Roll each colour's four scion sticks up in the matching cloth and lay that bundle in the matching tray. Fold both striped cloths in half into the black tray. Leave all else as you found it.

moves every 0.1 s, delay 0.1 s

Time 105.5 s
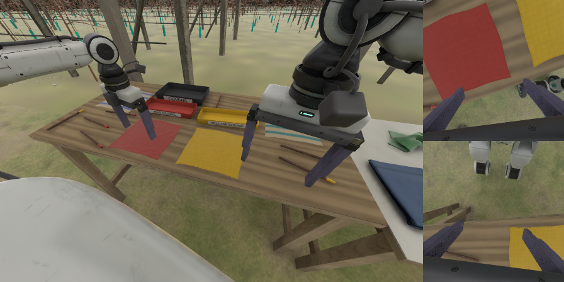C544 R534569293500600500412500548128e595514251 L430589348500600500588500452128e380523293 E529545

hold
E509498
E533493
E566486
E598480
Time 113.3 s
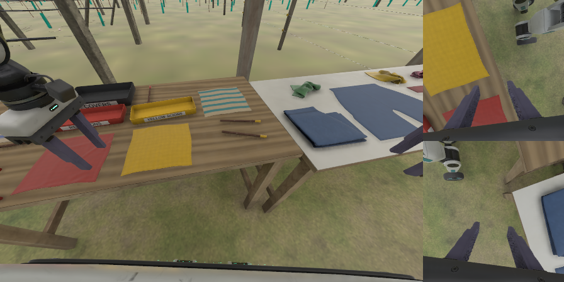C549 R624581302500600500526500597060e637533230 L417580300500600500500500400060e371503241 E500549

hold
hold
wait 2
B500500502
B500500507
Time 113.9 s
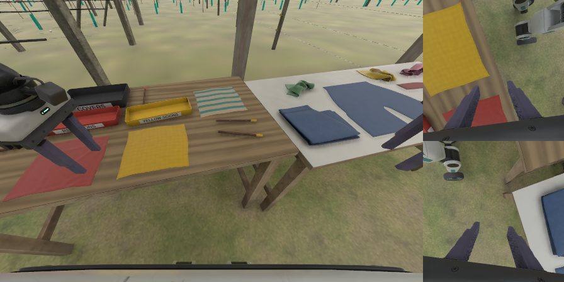C549 R624581303500600500526500597060e636533231 L416580299500600500500500400060e371503241 E500549

B500500515
B500500524
B500500532
R499500501 L499501499 B500500540
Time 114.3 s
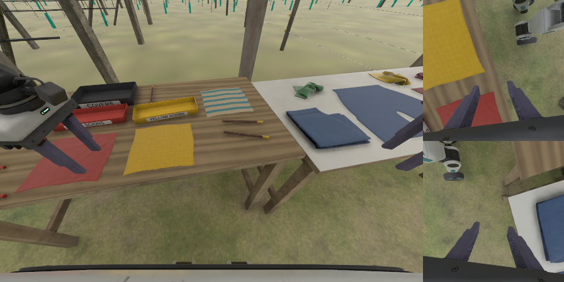C549 R624581303500600500526500597060e636533231 L416580299500600500500500400060e371503241 E500549

B500500547
B500500553
B500500558
B500500564
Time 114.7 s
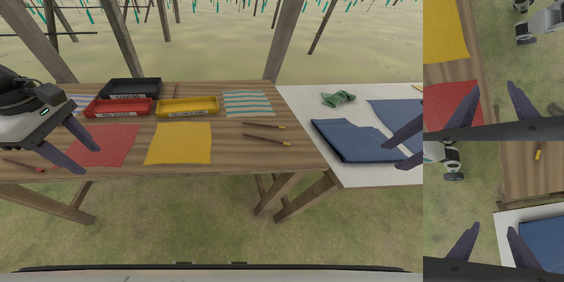C549 R624581303500600500526500597060e637533228 L416581299500600500500500400060e371503243 E500549

B500500569
R499500501 B500500573
B500500576
B500500578
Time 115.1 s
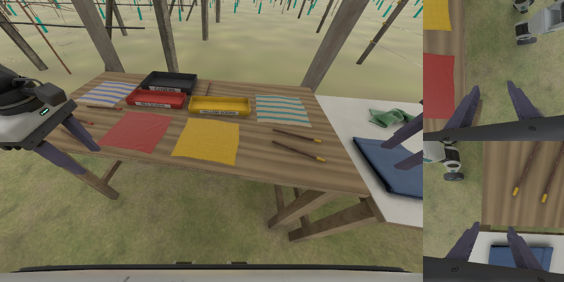C549 R623581303500600500526500597060e636533232 L416581299500600500500500400060e371503240 E500549

R500499500500499500500 L499499499 B500500580
B500500581
L500500500 B500500580
B500500579
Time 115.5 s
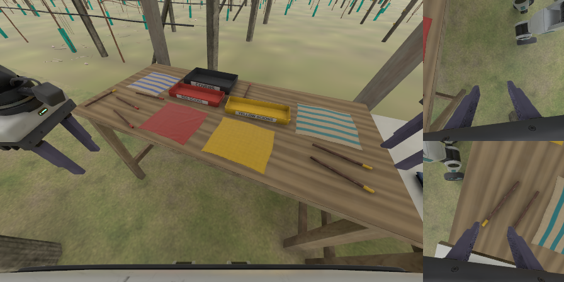C549 R623580303500600500525500597060e636533232 L416580299500600500500500400060e370503240 E500549

B500500578
B500500575
B500500571
B500500567
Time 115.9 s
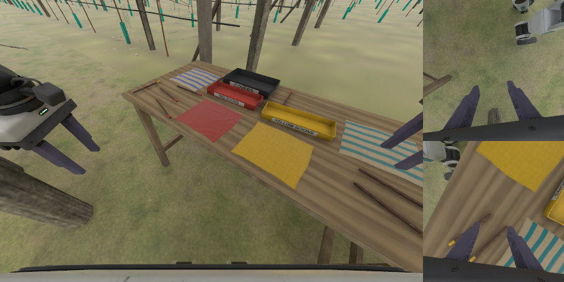C549 R623580303500600500525500597060e636533232 L416580299500600500500500400060e371503240 E500549

B500500562
B500500557
R501500499 B500500551
B500500544
